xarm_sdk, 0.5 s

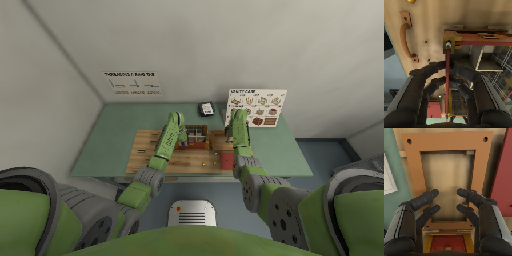R 565 -267 64, 0 0 -100, -100 0 0, 34, tips 19 -25 147, 18 25 147, -18 25 146, -18 -25 146. L 501 48 111, -1 -14 -99, 100 -1 -1, 0, tips 18 6 146, 18 -8 146, -18 -8 146, -18 7 146. Base. Head 0 56. Camera 106 -1 880, 56 0 -83, 0 -100 0
right.set_servo_cartesian([564.7, -267.1, 63.7, 179.8, -0.3, -90.1])
right.set_gripper_position(227)
right.move_thumb(18.5, -24.9, 146.7)
right.move_index(18.4, 24.9, 146.6)
right.move_middle(-18.4, 25.1, 146.4)
right.move_ring(-18.4, -25.0, 146.5)
left.set_servo_cartesian([501.4, 47.7, 111.0, -179.3, 7.8, 89.4])
left.set_gripper_position(0)
left.move_thumb(18.4, 6.4, 145.7)
left.move_index(18.4, -7.8, 145.6)
left.move_middle(-18.4, -7.5, 146.2)
left.move_ring(-18.4, 6.6, 145.9)
base.move(0.0, 0.0, 0.0)
head.move(0.0, 56.0)

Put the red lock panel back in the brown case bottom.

right.set_servo_cartesian([564.6, -267.1, 63.8, 179.8, -0.2, -90.1])
right.set_gripper_position(322)
right.move_thumb(18.5, -36.9, 148.7)
right.move_index(18.4, 36.9, 148.6)
right.move_middle(-18.4, 37.1, 148.4)
right.move_ring(-18.4, -37.0, 148.5)
left.set_servo_cartesian([501.5, 47.8, 107.4, -179.5, 7.8, 89.4])
left.move_thumb(18.4, -17.6, 131.7)
left.move_index(18.4, 28.1, 119.7)
left.move_middle(-18.4, 29.4, 121.2)
left.move_ring(-18.4, -29.3, 119.9)
base.move(-0.1, 0.0, 0.0)
head.move(0.2, 56.0)
